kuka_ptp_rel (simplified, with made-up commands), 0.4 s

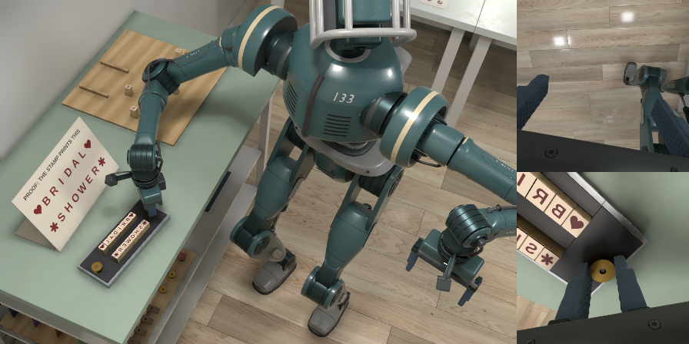R joints 33 47 -42 105 -124 98 68, 424 -273 40, 0 0 -100, -48 -87 0, 25. L joints -42 84 68 120 100 -115 27, 296 433 302, 0 0 -100, 0 -100 0, 110. Torso joints 381. Base. Camera 1044 499 1456, -50 -35 -79, -63 78 5

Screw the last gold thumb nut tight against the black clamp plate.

R: PTP_REL {A1 -0.12, A2 -0.03, A3 0.00, A4 0.00, A5 0.30, A6 0.08, A7 0.31}
R: GRIP(12.0)
